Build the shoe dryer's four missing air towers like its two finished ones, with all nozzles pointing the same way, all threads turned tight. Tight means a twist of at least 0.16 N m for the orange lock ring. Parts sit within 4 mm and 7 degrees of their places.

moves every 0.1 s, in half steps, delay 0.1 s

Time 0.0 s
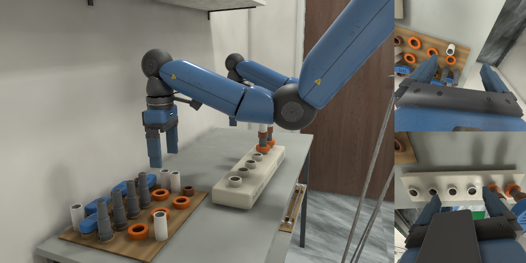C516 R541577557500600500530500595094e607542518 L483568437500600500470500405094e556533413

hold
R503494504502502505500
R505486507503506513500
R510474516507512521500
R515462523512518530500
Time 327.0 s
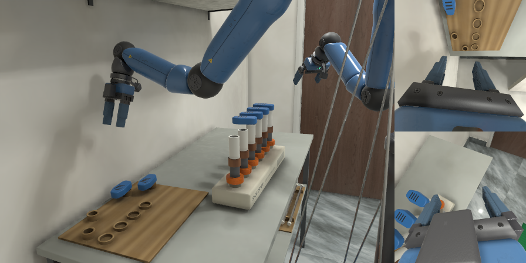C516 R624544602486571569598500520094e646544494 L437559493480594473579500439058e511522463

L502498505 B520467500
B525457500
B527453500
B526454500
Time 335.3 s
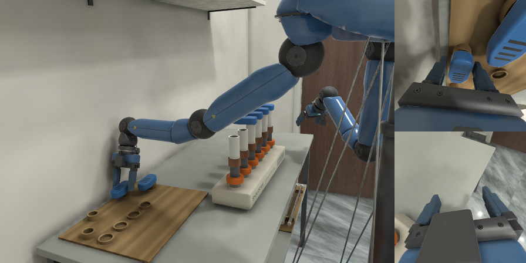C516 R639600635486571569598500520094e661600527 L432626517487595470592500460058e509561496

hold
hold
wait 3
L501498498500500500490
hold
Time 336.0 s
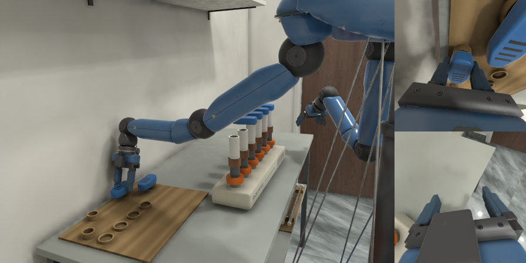C516 R639600635486571569598500520094e661600527 L432626517487595470592500460045e509561496

hold
L500500500
hold
hold
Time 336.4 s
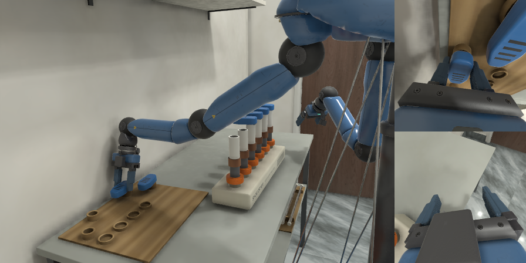C516 R639600635486571569598500520094e661600527 L432626517487595470592500460045e509561496

hold
L500484500
L500470500
L503468499
L503472499
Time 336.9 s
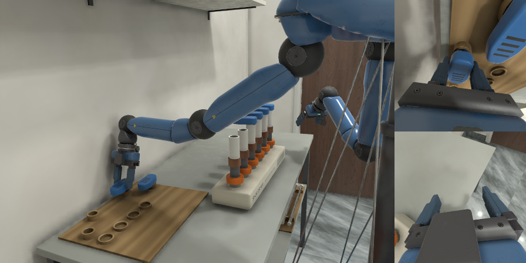C516 R639600635486571569598500520094e661600527 L431623517487595470592500460045e509561496

L500482500
hold
hold
hold
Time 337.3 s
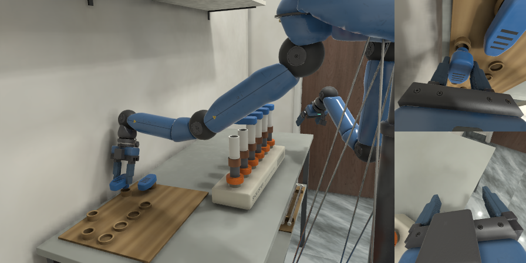C516 R639600635486571569598500520094e661600527 L432619517487595470592500460045e509562496

R500496500 L500496500
R500490500e500490500 L501488498e501492498
R500478500e501478498 L501478498e501480498
R501468498e501466498 L500468500e500468500
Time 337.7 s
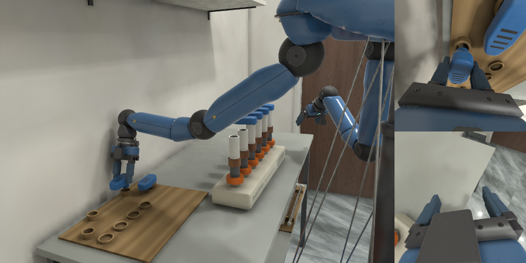C516 R639599635486571569598500520094e661599527 L432618517487595470592500460045e509561496

R501458498e500462500 L500460500e500462500
R500450500e499460506 L500450500e500460500
R502450501e499460506 L500450500e500462500
R502458501e499460502 L502456501e500462500
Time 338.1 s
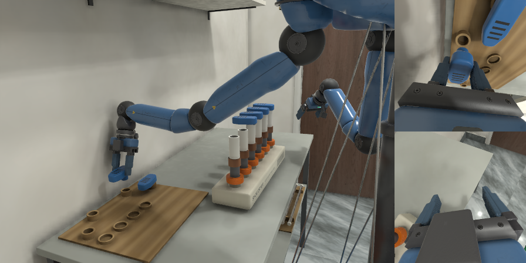C516 R639590634486571569598500520094e661591527 L432609517487595470592500460045e509553496

R500460500e500460500 L503460499e500462500
R500460500e500460500 L501460498e500460500
R500462500e501460498 L500462500e500460500
R500460500e501460498 L500460500e500460500
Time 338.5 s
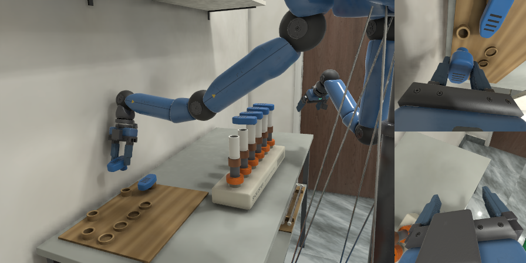C516 R639581635486571569598500520094e661582528 L432600517487595470592500460045e509545496

R501458498e500460500 L500458500e500460500
R501460498e500460500 L500460500e500460500
R500460500e500460500 L500460500e500460500
R500460500e500460500 L500460500e500462500
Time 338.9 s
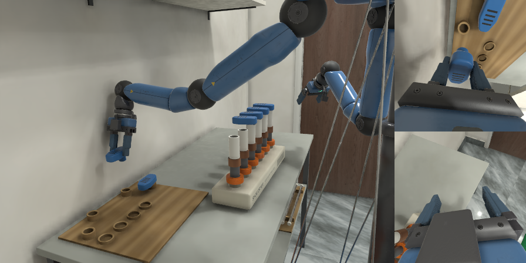C516 R639573634486571569598500520094e661573528 L432592517487595470592500460045e509536496

R500462500e501460498 L500462500e500462500
R500462500e501460498 L501460498e500462500
R500462500e501460498 L501462498e500462500
R500460500e500460500 L500460500e500462500
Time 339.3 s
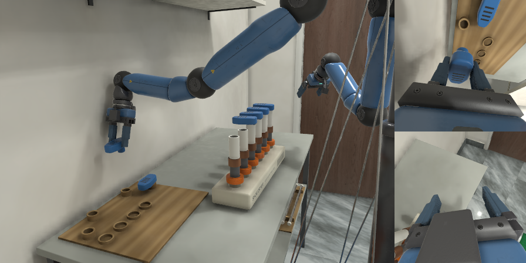C516 R639564635486571569598500520094e661565528 L432582517487595470592500460045e509527496

R501460498e500460500 L502460501e500462500
R500460500e501460498 L502460501e500460500
R502466501e500460496 L500466500e500460500
R500476500e502464492 L500474500e500462500
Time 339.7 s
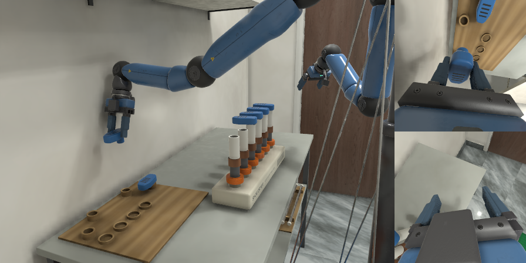C516 R639555635486571569598500520094e661556528 L432574517487595470592500460045e509518496

R501488498e501478494 L500486500e500478500
hold
hold
L500498500
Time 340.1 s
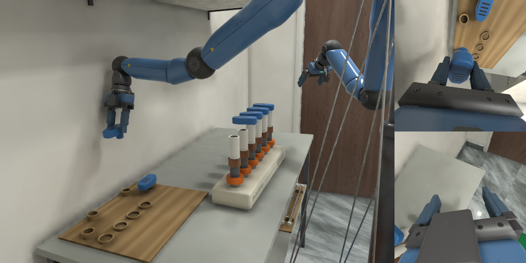C516 R639552634486571569598500520094e661551527 L432571517487595470592500460045e509513496

hold
R500498500
L505490498500502500500
L513474500499506502500
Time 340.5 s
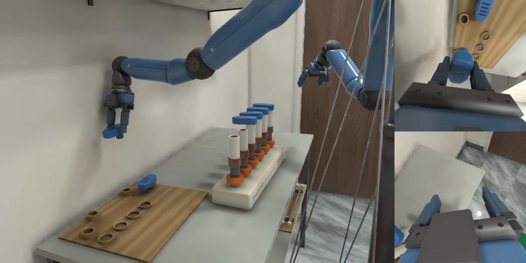C516 R639552635486571569598500520094e661551527 L432571517487595470592500460045e509513496

L533466501499514502500
L558466500497526501500
L580472500495536502500
L597478499493542505500
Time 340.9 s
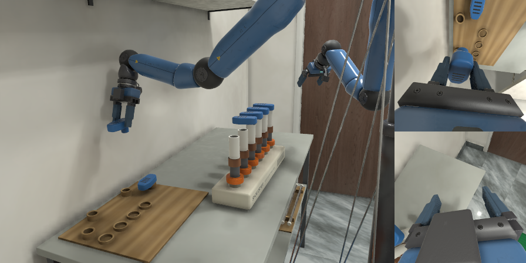C516 R639552635486571569598500520094e661551527 L439565517483594471586501450045e517523494

L606488499491548504500
L608496502491552504500
L607500504493552505500
L606502506496552504500
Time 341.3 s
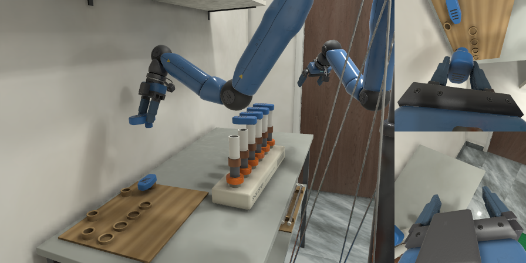C516 R639552635486571569598500520094e661551527 L458561517471592474567501426045e538539488

L607502509496552503500
L609502510497552501500
L611500510499552502500
L611496510500550500500
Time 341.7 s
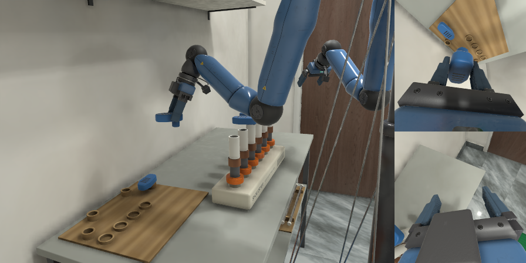C516 R639552635486571569598500520094e661551527 L484562519458590487529500404045e558548477

L611494510501550498500
L611494510499548497500
L612494509499546497500
L613498511499544497500
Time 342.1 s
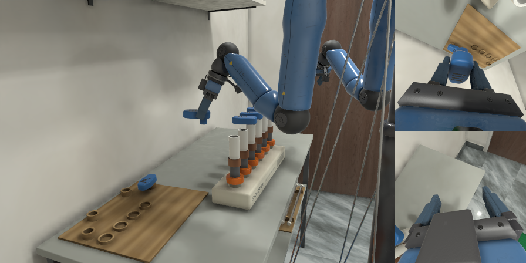C516 R639552635486571569598500520094e661551527 L509560521456590503492500400045e572551463

L611504510500540496500
L600514510499534493500
L583522508497526492500
L559522507497516492500
